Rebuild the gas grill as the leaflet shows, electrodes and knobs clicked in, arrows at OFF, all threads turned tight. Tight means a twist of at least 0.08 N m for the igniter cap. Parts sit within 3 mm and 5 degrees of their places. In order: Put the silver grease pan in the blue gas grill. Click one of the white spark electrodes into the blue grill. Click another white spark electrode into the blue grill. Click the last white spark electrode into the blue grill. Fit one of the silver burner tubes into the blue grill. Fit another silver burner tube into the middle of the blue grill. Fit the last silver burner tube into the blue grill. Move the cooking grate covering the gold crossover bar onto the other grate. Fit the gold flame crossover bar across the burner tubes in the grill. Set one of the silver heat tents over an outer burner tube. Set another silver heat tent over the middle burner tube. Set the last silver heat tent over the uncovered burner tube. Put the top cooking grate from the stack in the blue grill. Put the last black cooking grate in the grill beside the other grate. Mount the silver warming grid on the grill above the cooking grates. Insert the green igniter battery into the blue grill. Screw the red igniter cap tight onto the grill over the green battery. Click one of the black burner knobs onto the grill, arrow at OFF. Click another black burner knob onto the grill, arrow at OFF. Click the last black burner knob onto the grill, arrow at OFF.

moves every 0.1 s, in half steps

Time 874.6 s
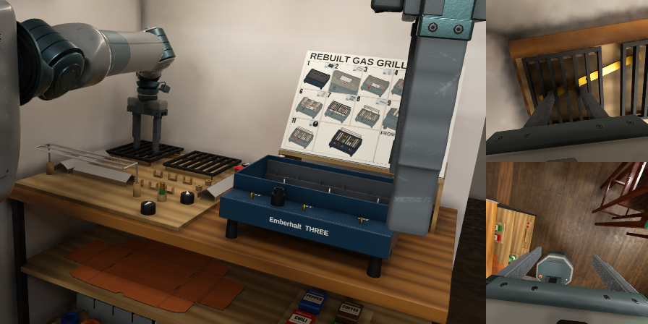C516 R532524338500600500471500404128e460471294 L424605646500600500591500459064e440516566

L499496499501500499490
L499496499501500499490
L499496499501500499490
hold
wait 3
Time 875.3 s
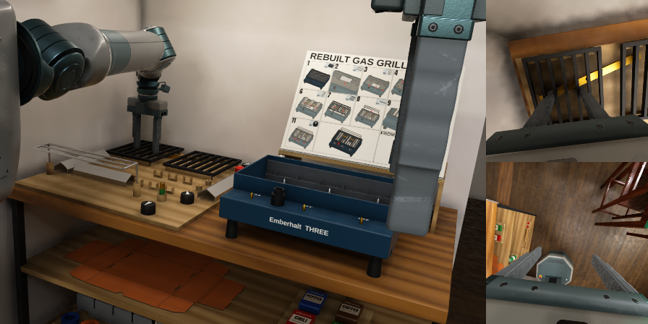C516 R532524338500600500471500404128e460471294 L424605646500600500591500459064e440515566

L499478499
L504460496499500499500
L524434487
L547424476500500500500
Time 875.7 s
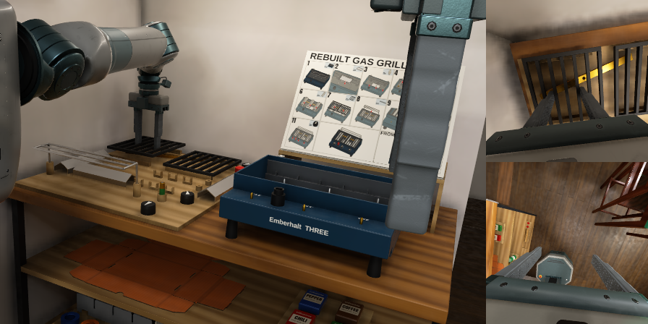C516 R532524339500600500471500404128e460471294 L427599646500600499591500459064e442512565

L575432461
L597454450
L611476444
L614488444
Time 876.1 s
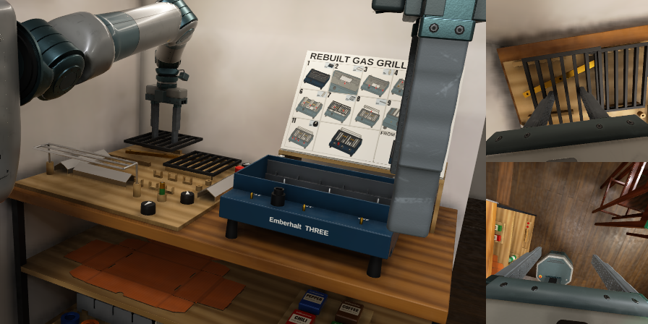C516 R532524338500600500471500404128e460471294 L444593637500600500591500459064e453496559

L614492444
L613490443
L611490444
L603492447
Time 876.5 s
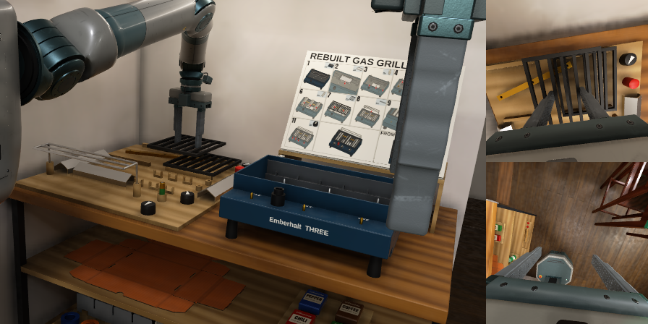C516 R532524338500600500471500404128e460471294 L463593628500600500591500459064e464488552

L586496456
L565502466
L538510479
L518514490
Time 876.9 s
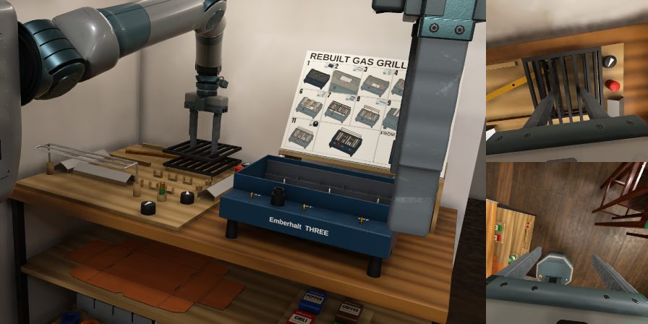C516 R532524338500600500471500404128e460471294 L474595623500600500591500459064e471487548

hold
L499500499
L497494497
hold
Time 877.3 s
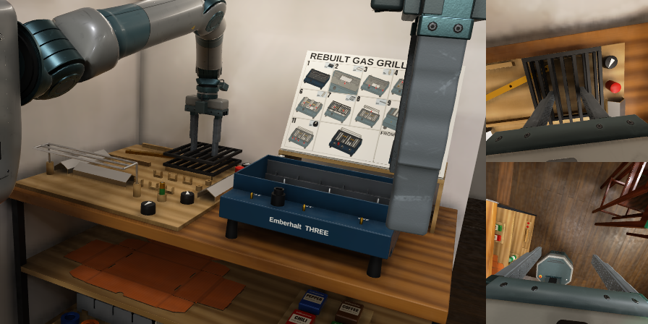C516 R532524338500600500471500404128e460471294 L475597623500600500591500459064e471488548

hold
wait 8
L499492496
hold
hold
